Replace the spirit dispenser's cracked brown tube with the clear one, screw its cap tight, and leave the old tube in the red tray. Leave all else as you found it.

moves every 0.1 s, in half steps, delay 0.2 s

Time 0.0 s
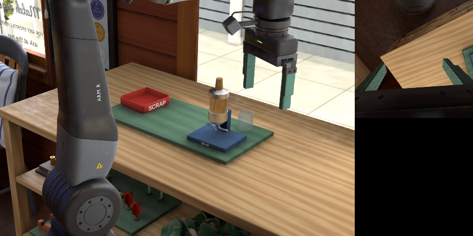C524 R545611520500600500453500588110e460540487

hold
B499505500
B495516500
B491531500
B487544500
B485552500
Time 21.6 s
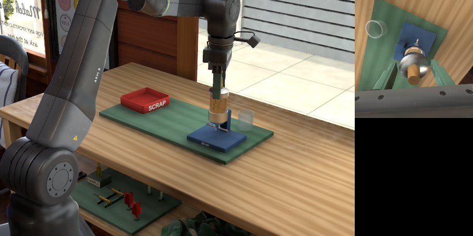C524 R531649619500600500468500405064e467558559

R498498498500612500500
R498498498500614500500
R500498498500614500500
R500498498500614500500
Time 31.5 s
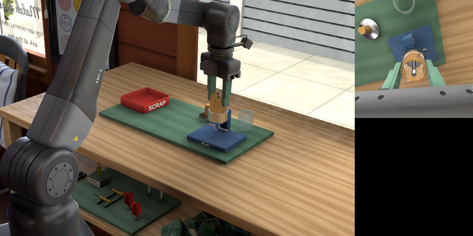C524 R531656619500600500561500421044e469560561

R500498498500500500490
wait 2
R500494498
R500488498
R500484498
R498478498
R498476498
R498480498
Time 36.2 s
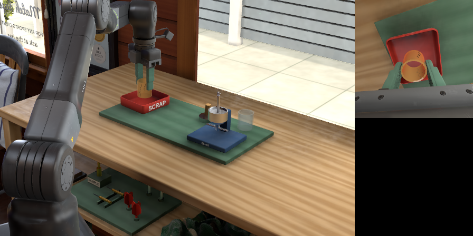C524 R478670682500600500561500421044e447587598

R500510498
hold
hold
hold
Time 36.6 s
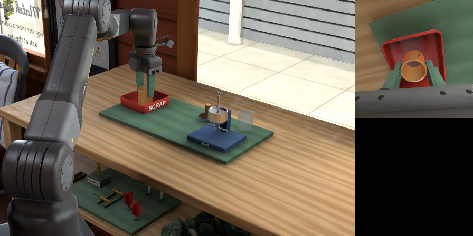C524 R478676683500600500561500421044e448589600

hold
hold
hold
R498474496
R502450496
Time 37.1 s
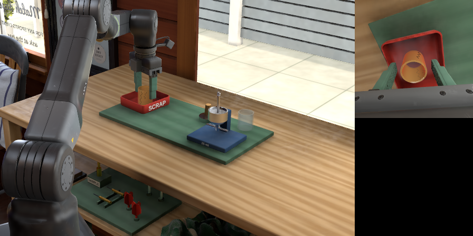C524 R478677683500600500561500421066e448589600

R512436490
R528444481500500500508
R553454467
R575468457
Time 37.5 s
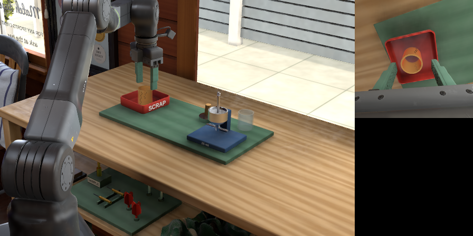C524 R480667681500600500561500421066e448586598

R587482448500502500500
R589492446
R589500446
R589504446
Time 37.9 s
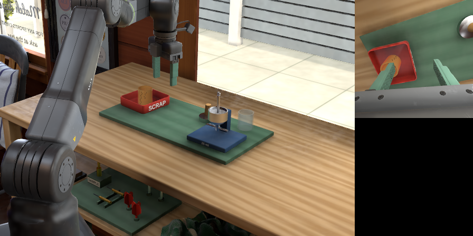C524 R496662673500600500561500421074e455581592

R591506446500502498500
R591508446
R589510448
R589514448
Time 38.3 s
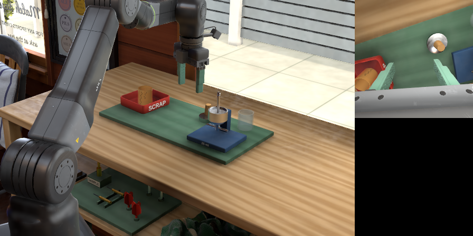C524 R515663662500600500560500420074e464579588

R589514448
R589512446500502500500
R589510448
R585510450
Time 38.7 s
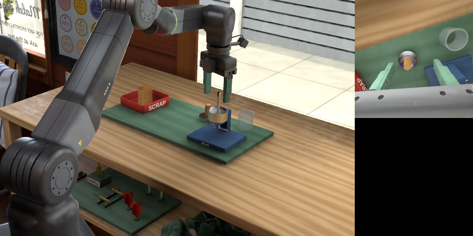C524 R534666651500600500560500420074e474581584

R571506457
R553502465
R528500479
R508498492
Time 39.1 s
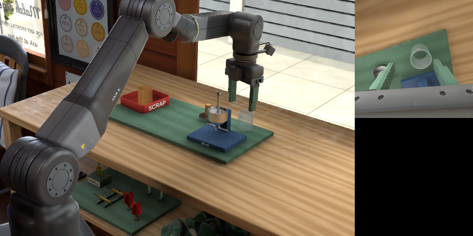C524 R551668642500600500559500420074e484585581

hold
hold
R496522498500502500500
R494542498
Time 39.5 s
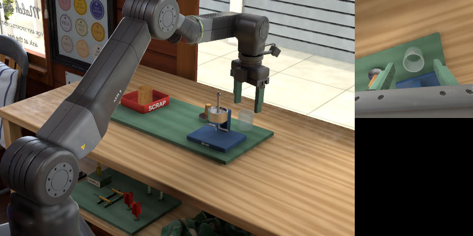C524 R553668640500600500560500420074e486585580

R496546498
R498532496500500500460
R500516496500500500460
R500504498500500498460
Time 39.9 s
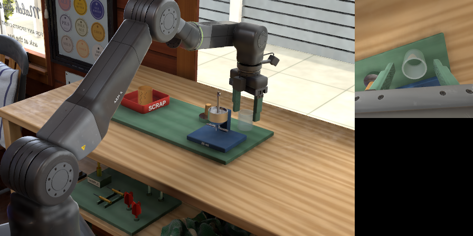C524 R553676640500600500559500419074e487587581

hold
R498498498502498500460
R500496498502498500460
R500496496500500500490
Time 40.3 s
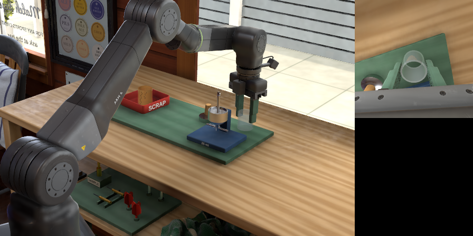C524 R553678640500600500559499419045e487588582

R498498498500500500490
R498498498500500500490
hold
hold
hold
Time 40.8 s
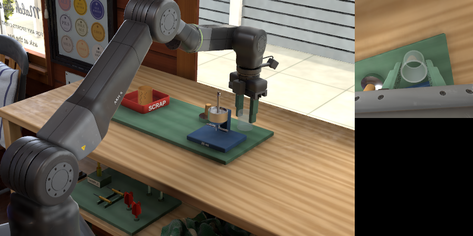C524 R553677640500600500559500420045e487588582

hold
R500472498
R498442496
R494412492
R488398486
R480392480
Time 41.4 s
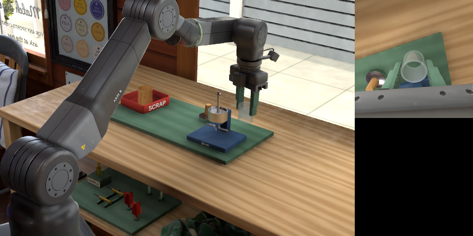C524 R553670640500600500559500419045e486586581

R471394471
R461400461
R451408453
R439426443
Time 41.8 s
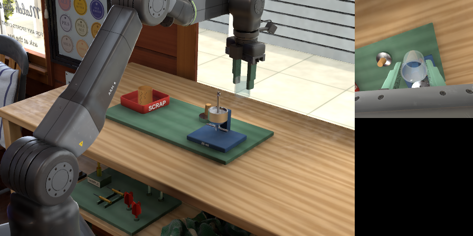C524 R549650636501600500559500419045e481576574

R433446437
R441478441
R453502453
R473510472
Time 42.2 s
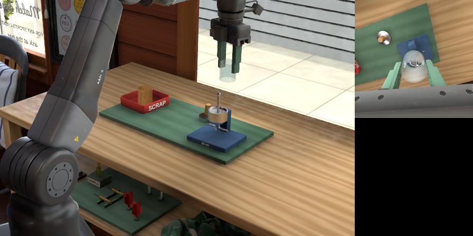C524 R535634624501600500559500420045e470561562

hold
hold
hold
R500528498
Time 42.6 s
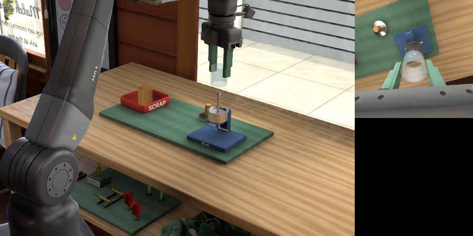C524 R531635619500600500559500419045e465556556

R500558498
R500572498
R500566498
R498552498
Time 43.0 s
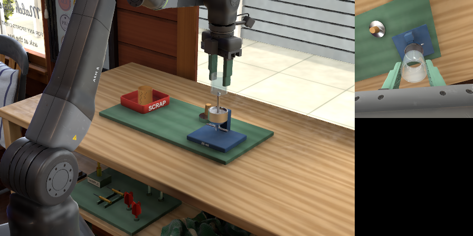C524 R531643620500600500559500420045e466557558

R498538498
R498526498
R500518496
R500512498
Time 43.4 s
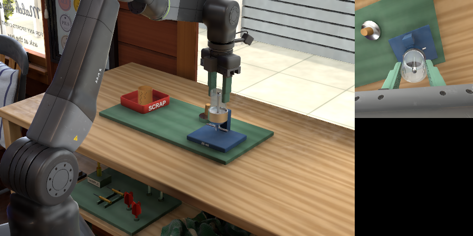C524 R531654620500600500559500419045e468559561

R500516498
R500520498
R500520498
R500518498
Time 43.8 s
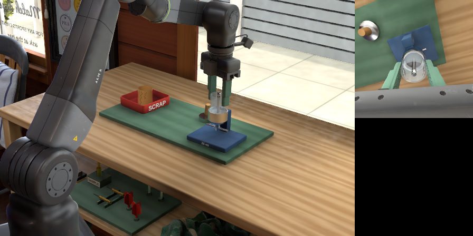C524 R531656619500600500559500420045e469560561

R500514498
R500506498
R498498498
R498496498
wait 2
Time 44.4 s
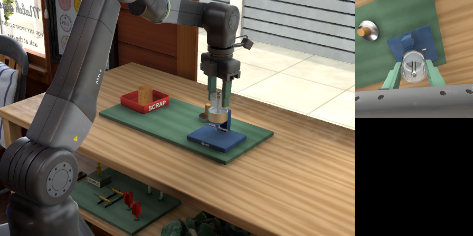C524 R531656619500600500559500420045e469560561

R500494498500500500529
hold
hold
R498492498
R498474498
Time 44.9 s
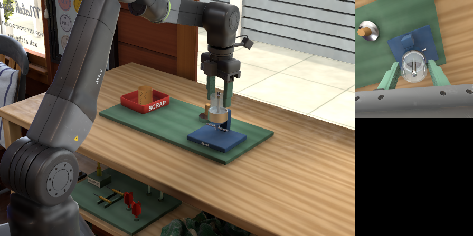C524 R531656619500600500559500420065e469560561

R498452500
R498446512500498500500
R495458530500496500506
R491478562500494500500
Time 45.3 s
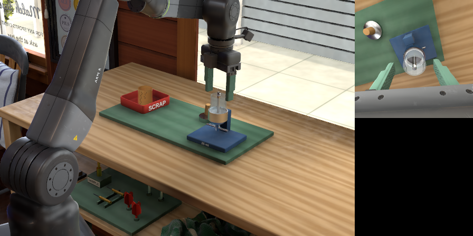C524 R531649620500600500559500420074e468559560

R486498588500494500500
R486526598500494500500
R486548594500494500500
R487570580502494500500
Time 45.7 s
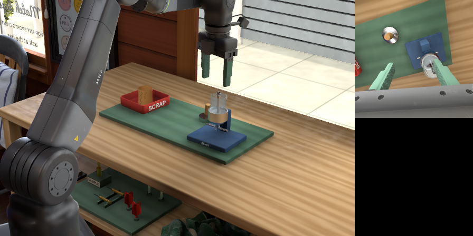C524 R529646635500600500563500422080e468563566

R489580564502496500500
R493576542502496500500
R496562526502496500500
R498536510502496500500
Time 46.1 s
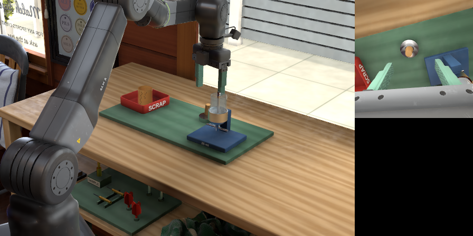C524 R527662651500600499566500424080e470575581

hold
hold
hold
R498524498
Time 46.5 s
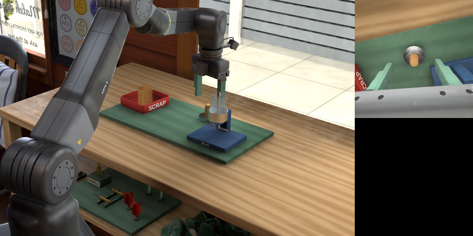C524 R526668654500600500567500426080e472580585

R498550496
R498560496
R500552496
R498542498
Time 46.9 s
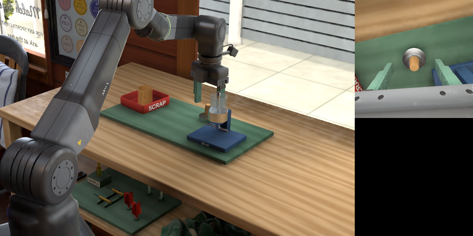C524 R526675654500600500567500426080e472581586

R498530498500500500460
R498514498500500500460
R500504496500500500460
hold
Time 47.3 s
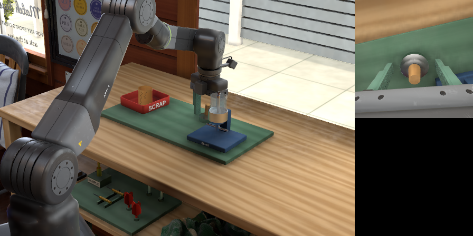C524 R526683654500600500567500426080e473585588

R500496498500500500460
R500496498500500500460
R498498498500500500490
R498498498500500500490
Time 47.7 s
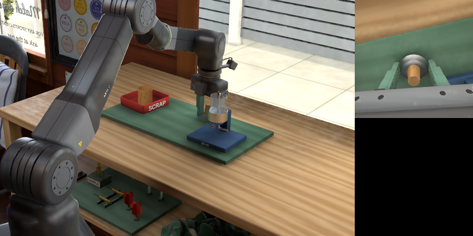C524 R526684654500600500567500426053e473585588

R500498498500500500490
hold
hold
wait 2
R498470496
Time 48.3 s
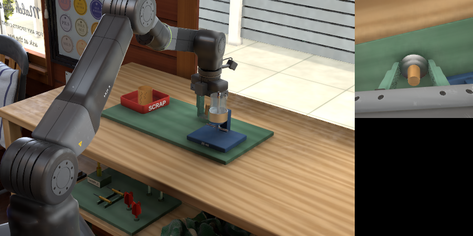C524 R526684654500600500567500426053e474585588

R498442494
R500414486
R504402474
R505396458
R507402444
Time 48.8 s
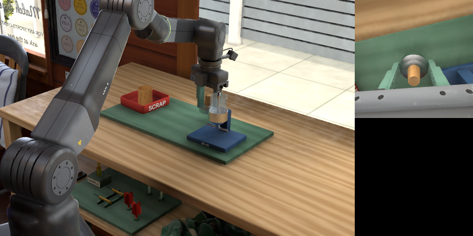C524 R526674652500600500567500426053e472581585

R509410430500500500500
R509420422
R510432412
R510448408
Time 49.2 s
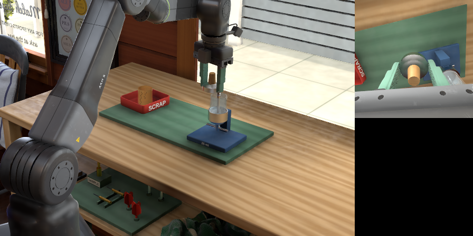C524 R528653642500600500567500426053e469569574

R510474418
R507496436
R505504462
hold
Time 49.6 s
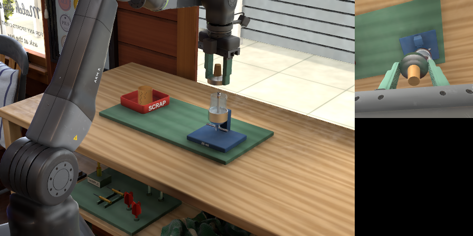C524 R530643624500600500567500426053e467559561

hold
hold
hold
R498510498
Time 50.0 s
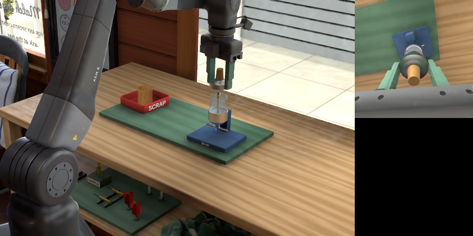C524 R531643619500600500567500426053e467557558

R498522498
R498524498
R500518498
R500514498
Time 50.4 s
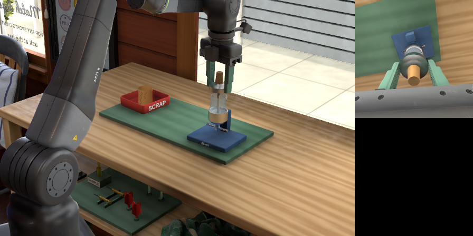C524 R531647619500600500567500426053e467558559

R500510498
R498504498
R498502498500508500500
R498502498500544500500
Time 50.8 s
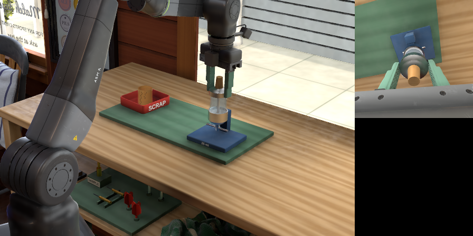C524 R531649619500600500567500426053e467558559

R498502498500582500500
R498502498500602500500
R498502498500608500500
R498502498500608500500
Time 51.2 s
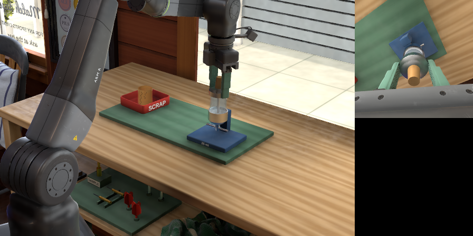C524 R531649619500600500542500409053e468558559

R498502498500608500500
R498502500500608500500
R498502500500608500500
R498502500500608500500
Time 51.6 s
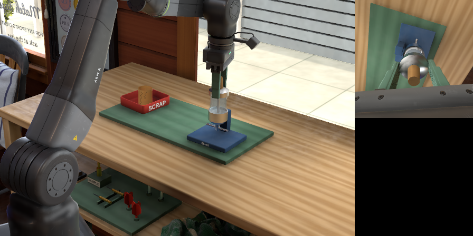C524 R531649619500600500457500410053e468558559

R498502500500608500500
R498502500500608500500
R498502500500608500500
R498502500500608500500
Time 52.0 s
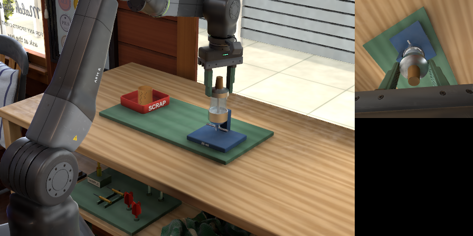C524 R531649619500600500410500457053e468558559

R498502500500608500500
R500502500500608500500
R500502500500608500500
R500502500500608500500
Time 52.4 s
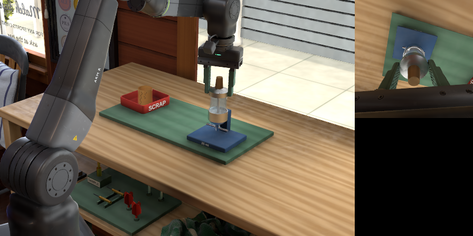C524 R531649619500600500409500542053e468558559

R500502500500608500500
R500502500500608500500
R500502500500608500500
R500502500500608500500
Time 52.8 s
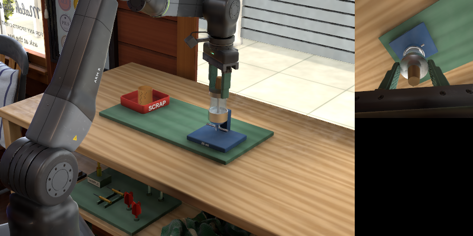C524 R531649619500600500465500594053e468559559

R500502500500608500500
R500500500500608500500
R500500500500608500500
R500500498500608500500
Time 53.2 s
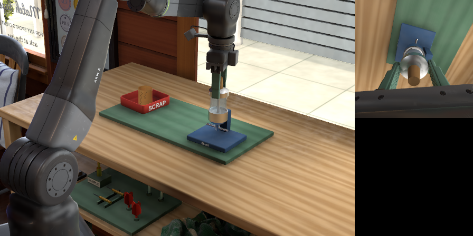C524 R531649619500600500532500595053e468559560

R500500498500608500500
R500500498500608500500
R500500498500608500500
R500500498500608500500
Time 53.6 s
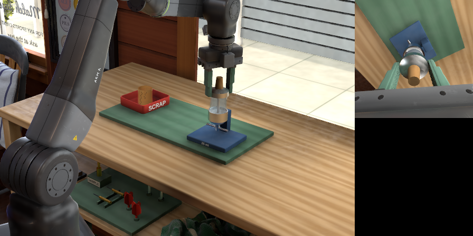C524 R531650619500600500594500535053e468558559

R500500498500600500500
R498500498500562500500
R498500498500524500500
hold
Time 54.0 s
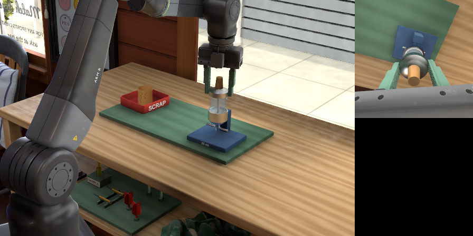C524 R531650619500600500595500469053e468559560

hold
R498500498500498500512
hold
R498498498
R498498498500492500500
R498498498500458500500
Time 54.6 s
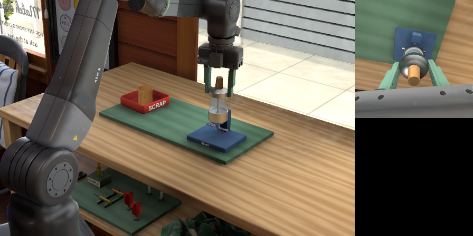C524 R531650619500600500591500459053e468558559

R500498498500420500500
R500498498500400500500
R500498498500396500500
R498498498500396500500
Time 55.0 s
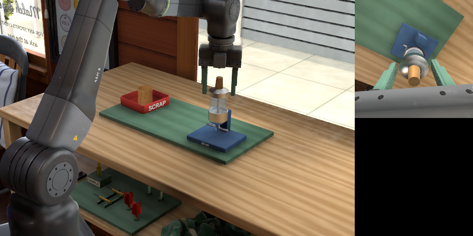C524 R531650619500600500600500497065e467559560

R498498498502396500500
R498498498502396500500
R500498496500396500500
R500498496500396500500
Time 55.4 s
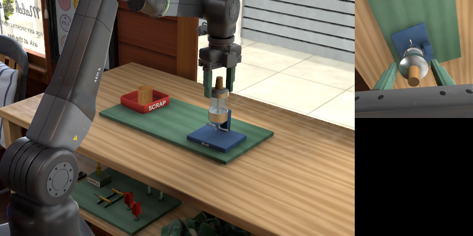C524 R531650620500600500574500567065e467558559

R500498498500396500500
R498498498500396500500
R498498498500396500500
R500498498500396500500
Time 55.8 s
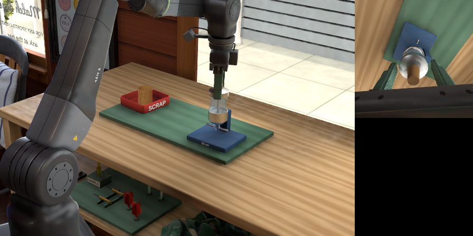C524 R531649619500600500507500600065e468558559

R500498498500396500500
R500500496500396500500
R498500496500398500500
R498498498500398498500
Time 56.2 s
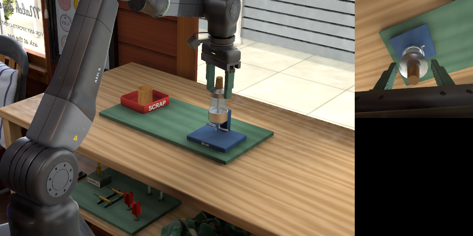C524 R531649619499600500436500577065e468559560

R498498498500396498500
R500498498500396500500
R500498498500396500500
R500498498500396500500
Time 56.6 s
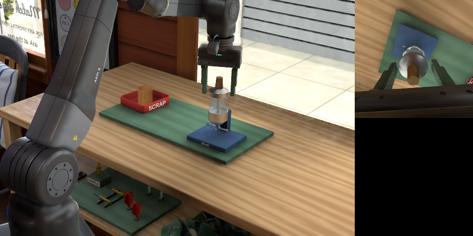C524 R531650619500600500402500521065e467558559

R498498496500404500460
R498498498500438500460
R498498498500476500460
hold
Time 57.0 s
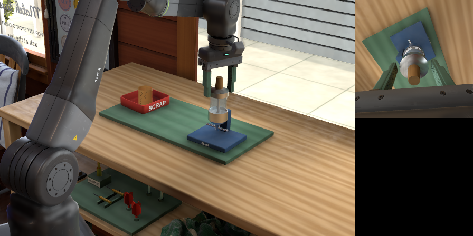C524 R531650619500600500417500445065e467558560

R500498498500502500460
R500498498500502500490
R500498498500508500490
R500498498500546500490
